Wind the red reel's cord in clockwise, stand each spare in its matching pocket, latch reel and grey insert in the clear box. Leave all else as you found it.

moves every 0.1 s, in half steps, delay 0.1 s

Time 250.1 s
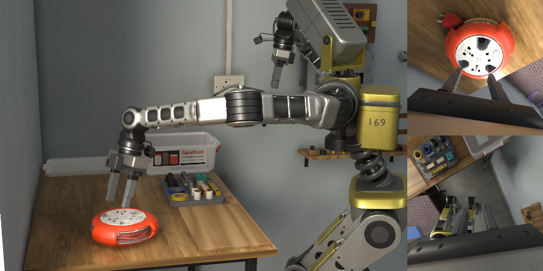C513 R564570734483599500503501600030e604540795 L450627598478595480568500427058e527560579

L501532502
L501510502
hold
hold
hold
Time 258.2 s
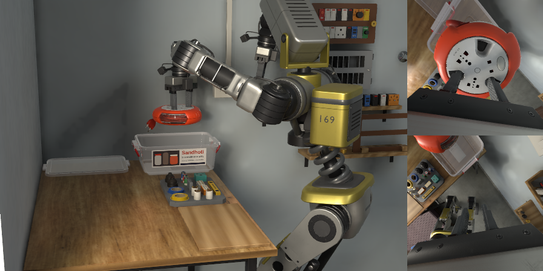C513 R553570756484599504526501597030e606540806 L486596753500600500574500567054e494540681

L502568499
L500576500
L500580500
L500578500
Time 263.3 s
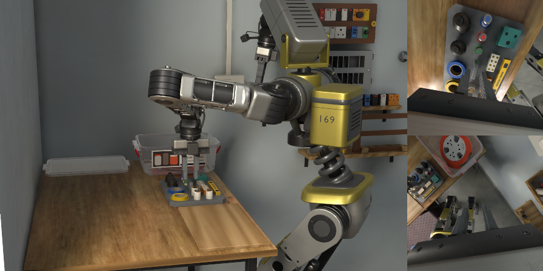C513 R553570756484599504526501597030e606540806 L495636686500600500598500521022e480553621

L498514505e497498512
L498522505498502501500
L499524503
L500522500500500500500
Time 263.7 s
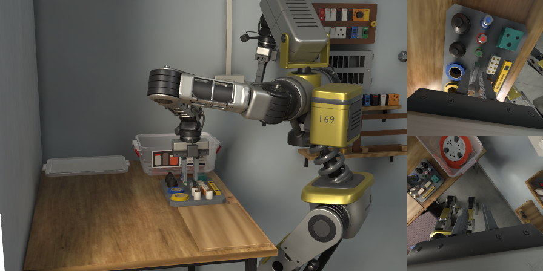C513 R553570756484599504526500597030e606540806 L495638687500600500598500521022e480553623

L499514498
L500506500
L500502500
hold
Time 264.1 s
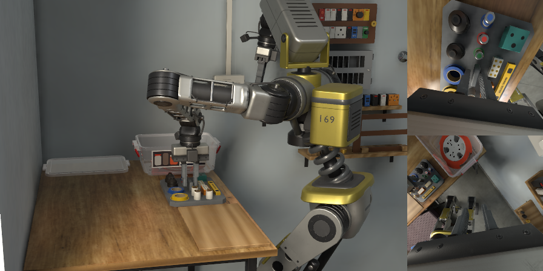C513 R553570756484599504526501597030e606540806 L495641687500600500598500521022e479555624

L500500500500500500478
hold
hold
hold
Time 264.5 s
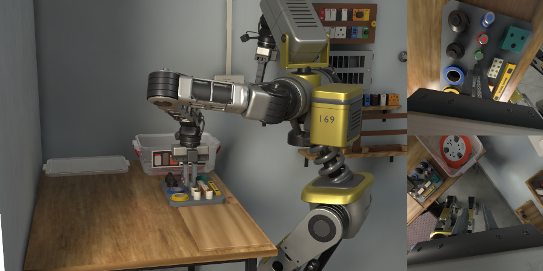C513 R553570756484599504526501597030e606540806 L495641687500600500598500521011e479555624

hold
hold
L500470500
L500438500
L499402503
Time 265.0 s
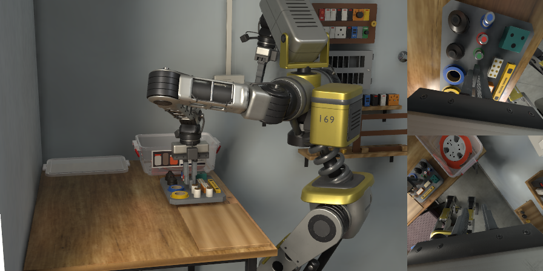C513 R553570756484599504526501597030e606540806 L495638687500600499598500521011e479554624

L500384504500496500500
L496380526500482500500e517442503
L490392551500468500500e511440534
L485424577501454502500e503452565
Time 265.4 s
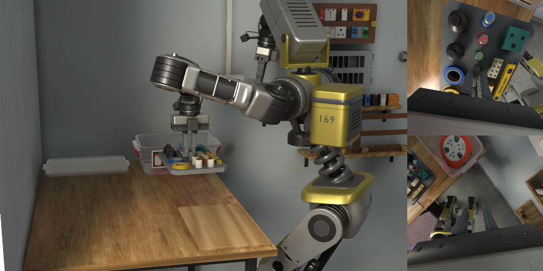C513 R553570756484599504526500597030e606540806 L495618689500600499597500526011e483545620

L482458592501442502500e499468584
L480484597500438500500e498480593
L480496597502438499500e501488594
L482500596503438501500e505494592
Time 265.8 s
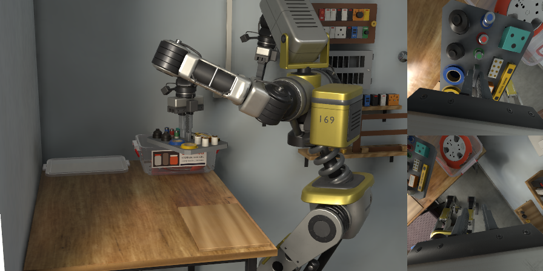C513 R553570756484599504526500597030e606540806 L491607707500600499579500561011e483537637

L480498597501438502500e511496592
L480500597501438502500e516502594
L480500597501438502500e522506591
L479498595503438501500
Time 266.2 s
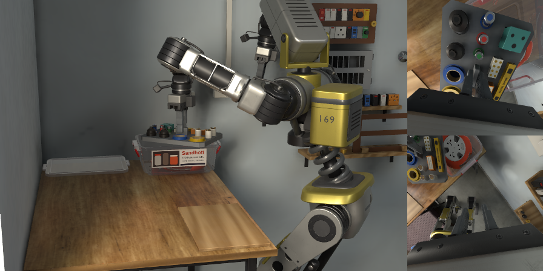C513 R553570756484599504526500597030e606540806 L487607730500600499538501593011e485536658

L479498595503438501500
L481500588501442502500
L485504577501450502500
L486512557501462502500
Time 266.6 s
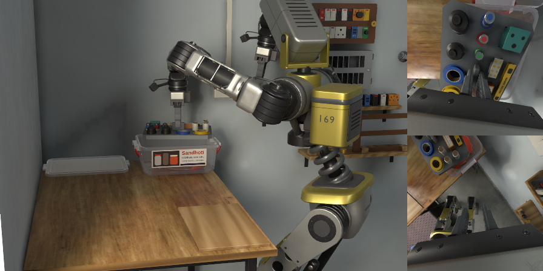C513 R553570756484599504526500597030e606540806 L483608749501600499495501600011e491540677

L491516537501474502500
L493512519501488502500
hold
hold
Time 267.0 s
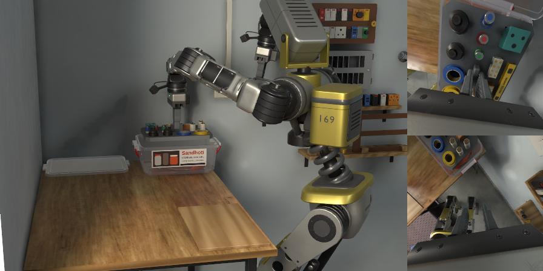C513 R553570756484599504526500597030e606540806 L481611756500600500479500598011e496546686

hold
hold
L500516500
L500538500
L500550500
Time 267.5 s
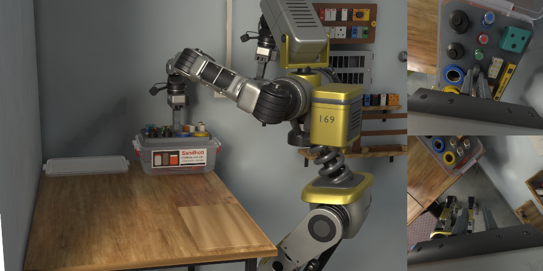C513 R553570756484599504526501597030e606540806 L481613756500600500479500598011e496546686

L500548500
L500542500
L500536500500498500500
L500526500
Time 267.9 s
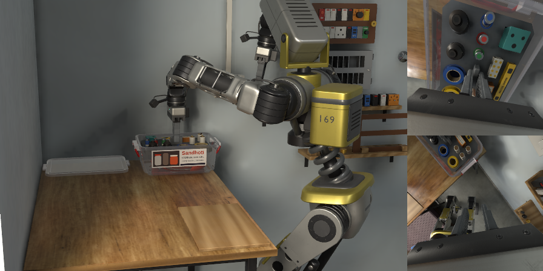C513 R553570756484599504526501597030e606540806 L481624756500600500479500598011e495552687

L501518502
L501508502
hold
hold
